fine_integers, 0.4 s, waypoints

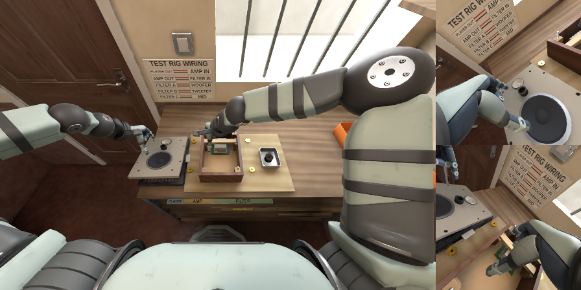R 475 46 163, -18 23 -96, 97 20 -14, 52, tips 12 -5 105, 12 84 105, 5 36 62, -8 34 55. L 468 280 153, -17 -26 -95, -98 -5 19, 53, tips 13 5 104, 12 -84 105, 5 -37 62, -8 -34 55. Base. Head 0 55. Camera 127 3 637, 57 0 -82, 0 -100 0
47517,4557,16254,-18154,-21944,-876,5239,1230,-487,10481,1221,8378,10546,528,3645,6191,-841,3392,5526,46834,27964,15348,20709,-19284,759,5326,1298,547,10395,1240,-8383,10519,487,-3695,6221,-821,-3353,5514,0,0,0,15,9596

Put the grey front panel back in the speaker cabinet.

46466,9200,16004,-19227,-19994,-1030,5218,1238,-419,10481,1225,8369,10565,530,3635,6147,-839,3392,5536,44763,36270,13434,20104,-18423,900,5279,1301,454,10395,1246,-8378,10522,485,-3681,6160,-820,-3347,5458,4,-4,0,16,9592
